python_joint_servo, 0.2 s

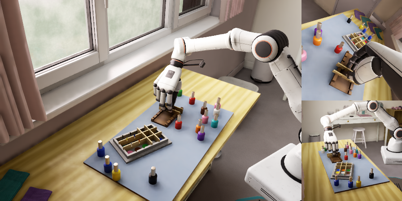R joints -10 40 73 7 96 -144, 627 228 52, -1 -1 -100, -42 91 -1, 11, tips 22 51 176, 34 83 178, 9 83 178, -14 57 94, -30 55 84. Torso joints 345. Camera -210 923 782, 69 -48 -54, -55 -83 3
arm.servo_j([-0.180, 0.706, 1.267, 0.121, 1.674, -2.510])
arm.gripper.move(0.011)
arm.move_thumb(0.022, 0.051, 0.176)
arm.move_index(0.034, 0.083, 0.178)
arm.move_middle(0.009, 0.083, 0.178)
arm.move_ring(-0.014, 0.057, 0.094)
arm.move_little(-0.030, 0.055, 0.084)
torso.move(0.345)

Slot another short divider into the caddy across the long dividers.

arm.servo_j([-0.179, 0.707, 1.272, 0.125, 1.666, -2.512])
arm.move_thumb(0.021, 0.050, 0.176)
arm.move_little(-0.031, 0.056, 0.083)
